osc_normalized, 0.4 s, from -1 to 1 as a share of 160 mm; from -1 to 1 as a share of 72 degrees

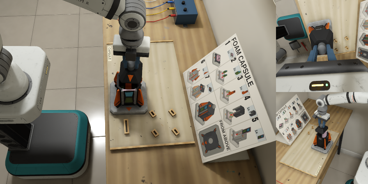R 548 -18 257, 0 -1 -100, 100 -8 0, 27. Base. Camera 531 -489 911, 5 48 -87, 100 -3 4

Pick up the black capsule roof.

[-0.043, -0.016, -0.198, -0.001, 0.004, 0.056, 0.56, 0.000, 0.000, 0.000]
